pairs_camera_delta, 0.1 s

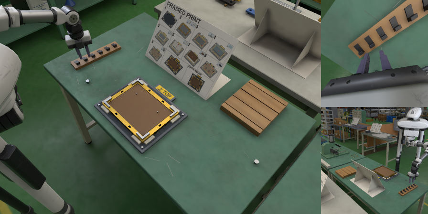R -374 -254 1275, 6 60 80, 95 -27 14, 29. Base. Camera 931, 1 -61 -80

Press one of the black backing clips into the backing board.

position x=+21 y=-26 z=+17 rotation rx=-0.4 ry=-11.8 rz=-10.5 | base forward=+0 left=+0 turn_left=+0.0
